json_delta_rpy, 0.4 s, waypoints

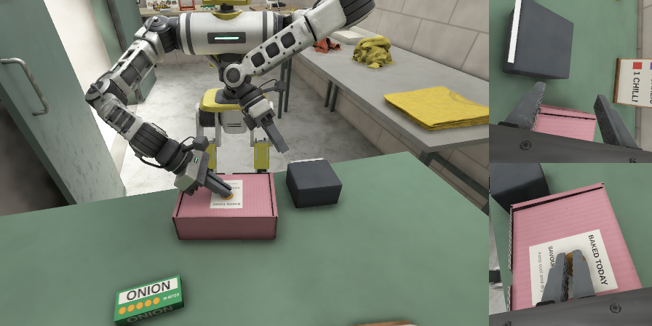R 525 11 100, 1 71 -70, 100 0 1, 7. L 435 151 164, 47 53 -71, 83 1 56, 62. Base. Camera 968 77 537, -78 -3 -62, -2 100 -2

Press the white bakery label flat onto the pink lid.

{"right": {"position": {"x": -30.0, "y": -0.6, "z": 0.0}, "rotation": {"roll": -0.6, "pitch": 0.7, "yaw": -0.7}, "grip": 0.08}, "left": {"position": {"x": -11.7, "y": 84.8, "z": 15.0}, "rotation": {"roll": 0.4, "pitch": 5.2, "yaw": 0.0}, "grip": 0.73}}
